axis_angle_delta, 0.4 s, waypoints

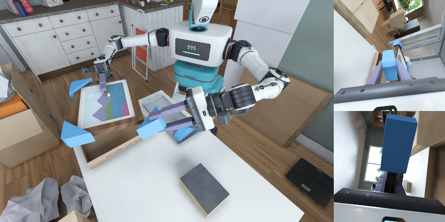R 639 -178 269, 68 73 1, 1 1 -100, 20. L 698 116 289, 46 -81 -37, 2 -41 91, 44. Base. Camera 975 324 675, -61 -37 -70, -49 87 -3

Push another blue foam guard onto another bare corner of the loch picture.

right position: -0.1 0.1 0.4; rotation: 0.69 -0.72 0.02 1.4; gripper: 0.0
left position: 0.0 -2.2 -0.7; rotation: -1.00 -0.08 0.01 7.9; gripper: 4.1
base: 0.0 0.0 0.0
